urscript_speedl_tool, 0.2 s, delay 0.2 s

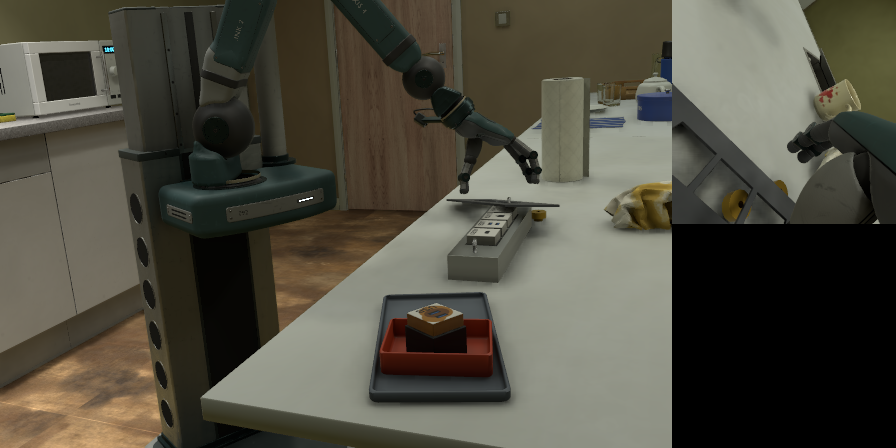R 279 253 1217, 9 97 -22, 98 -5 18, 96, tips 15 -19 119, 21 111 121, 4 112 122. Base. Camera 318, -2 24 97, 100 8 0

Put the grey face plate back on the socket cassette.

speedl(in_tool([0.018, -0.003, 0.070, 0.00, 0.00, 0.00]), a=5)
rq_move(0)
set_thumb([0.000, 0.050, 0.010])
set_index([0.000, -0.033, 0.012])
set_middle([0.000, -0.022, 0.005])
set_base([0.000, 0.000, 0.00])
